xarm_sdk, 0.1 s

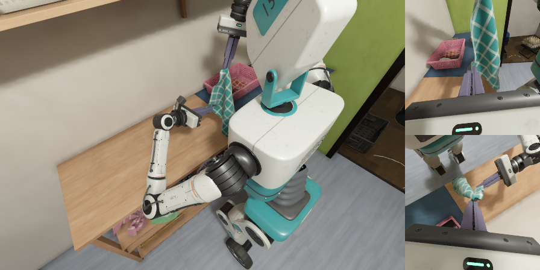R 362 -84 400, 11 24 -96, 62 74 26, 2. L 383 7 214, 6 -92 -38, -100 -7 -1, 2. Base. Camera -118 419 773, 54 -38 -75, -66 -75 -9
right.set_servo_cartesian([361.9, -84.1, 400.0, 165.0, -4.1, 140.9])
right.set_gripper_position(14)
left.set_servo_cartesian([382.9, 7.0, 214.5, -179.1, -67.4, -87.0])
left.set_gripper_position(12)
base.move(0.0, 0.0, 0.0)

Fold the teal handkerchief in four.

right.set_servo_cartesian([359.3, -79.7, 390.9, 165.2, -7.1, 134.4])
right.set_gripper_position(0)
left.set_servo_cartesian([379.0, 42.9, 224.8, -178.8, -60.3, -88.9])
left.set_gripper_position(0)
